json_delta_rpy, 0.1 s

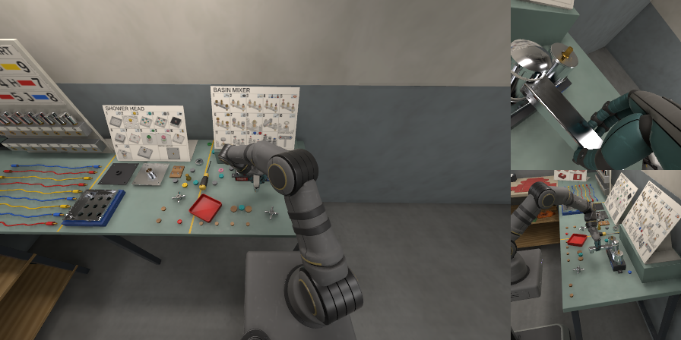R 478 152 897, 0 0 -100, 5 -100 0, 22, tips 14 20 105, 19 56 105, 5 55 105. Base. Head 0 50. Camera 17 161 1526, 64 0 -77, 0 -100 0

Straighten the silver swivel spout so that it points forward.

{"arm": {"position": {"x": 0.0, "y": -1.4, "z": 0.0}, "rotation": {"roll": 0.0, "pitch": 0.1, "yaw": 0.5}, "grip": 0.09, "thumb": {"thumb_x": -0.2, "thumb_y": -1.4, "thumb_z": 1.2}, "middle": {"middle_x": 0.1, "middle_y": 1.0, "middle_z": 0.3}}}
